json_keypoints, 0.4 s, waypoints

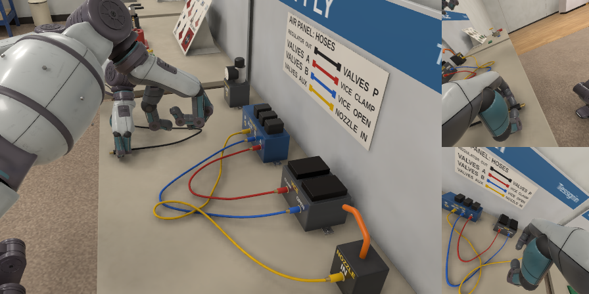R 680 -378 285, 0 0 -100, 95 -31 0, 14, tips 24 34 133, 26 82 135, 8 54 93. L 581 15 0, -17 1 -98, 2 100 0, 0, tips 24 -42 133, 27 -70 135, 9 -54 91. Base. Camera 515 -1001 678, 31 77 -56, 92 -38 -1
{"right": {"points": [680.3, -378.0, 405.1, 664.2, -373.0, 285.1, 696.2, -383.6, 285.1], "thumb": [24.5, 34.1, 132.9], "index": [26.0, 82.3, 135.3], "middle": [8.0, 54.1, 93.1]}, "left": {"points": [601.5, 14.3, 118.4, 580.8, 24.9, 0.2, 580.5, 4.9, 0.2], "thumb": [24.4, -42.2, 132.6], "index": [27.4, -70.3, 135.0], "middle": [8.5, -54.3, 90.7]}, "base": [0.0, 0.0, 0.000]}

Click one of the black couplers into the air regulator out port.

{"right": {"points": [680.5, -378.0, 405.0, 664.2, -372.9, 285.0, 696.6, -383.7, 285.0], "thumb": [24.5, 33.9, 132.9], "index": [26.0, 82.2, 135.4], "middle": [8.0, 54.1, 93.3]}, "left": {"points": [601.7, 14.4, 121.5, 581.0, 25.1, 3.3, 580.6, 4.9, 3.3], "thumb": [25.9, -56.7, 125.7], "index": [30.0, -55.9, 127.1], "middle": [8.5, -54.3, 84.4]}, "base": [0.1, 0.0, 0.000]}
